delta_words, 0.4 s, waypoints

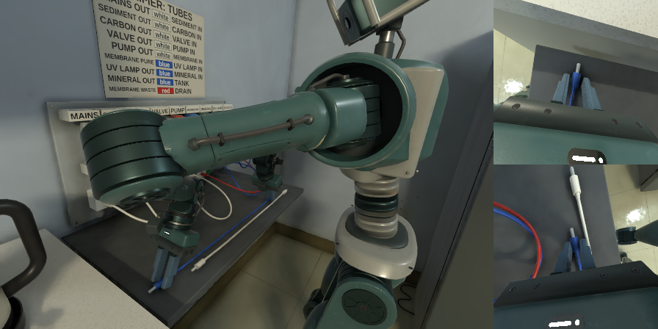R 113 412 865, 23 91 36, 84 1 -54, 16. L -174 411 418, -22 91 -36, -84 1 54, 24. Base. Camera 427, 1 30 95, 100 -4 0

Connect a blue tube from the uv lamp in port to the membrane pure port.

R down 2 tipaway 0 close 15 L down 1 tipaway 0 close 22 B500500500
